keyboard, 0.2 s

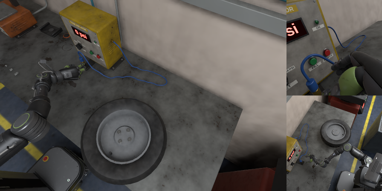R -392 710 613, 2 49 87, 100 0 -3, 48, tips 16 18 114, 26 82 114, 7 83 114, -12 46 63, -26 44 58. Camera 817, 0 87 50, 100 0 0

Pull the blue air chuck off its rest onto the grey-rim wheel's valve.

> f4 w11
